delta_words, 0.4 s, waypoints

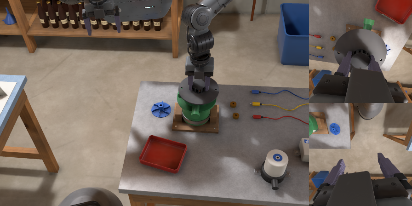R -231 816 1096, 0 100 0, -100 0 -7, 94. L 101 981 954, 0 100 0, -99 0 12, 47. Base. Camera 1973, -5 74 67, 100 6 0

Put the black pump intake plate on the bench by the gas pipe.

R right 0 L right 84 up 16 near 81 tipaway 0 close 10 B500500500
